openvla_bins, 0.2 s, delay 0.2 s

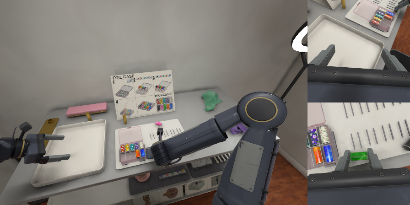R 19 256 675, -4 35 94, 100 -4 6, 40. L -390 191 571, 60 22 77, 62 48 -62, 110. Base. Camera 1415, 0 -79 -61

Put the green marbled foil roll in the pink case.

125 117 119 128 119 121 84 128 128 128 128 128 128 255 128 128 128
